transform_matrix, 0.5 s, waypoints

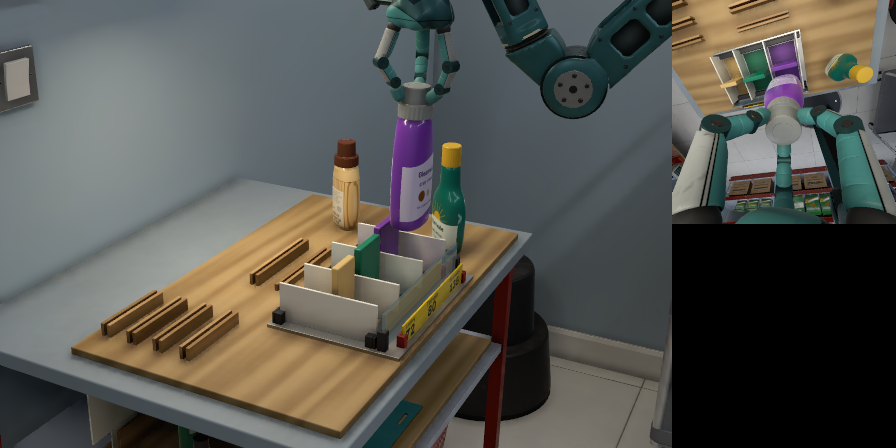R 509 -108 1183, 2 3 -100, -97 -25 -3, 36, tips 0 -26 152, 22 13 151, -23 13 151. Base. Camera 734 1192 1519, -8 -92 -38, -100 8 0
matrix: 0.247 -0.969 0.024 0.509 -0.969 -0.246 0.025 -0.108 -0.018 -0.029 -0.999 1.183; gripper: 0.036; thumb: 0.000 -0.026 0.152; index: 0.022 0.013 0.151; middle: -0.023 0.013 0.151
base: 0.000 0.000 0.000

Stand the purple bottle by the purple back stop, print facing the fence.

matrix: 0.224 -0.975 0.008 0.502 -0.975 -0.224 -0.005 -0.108 0.006 -0.007 -1.000 1.158; gripper: 0.021; thumb: 0.000 0.003 0.136; index: -0.008 -0.009 0.130; middle: 0.007 -0.010 0.129
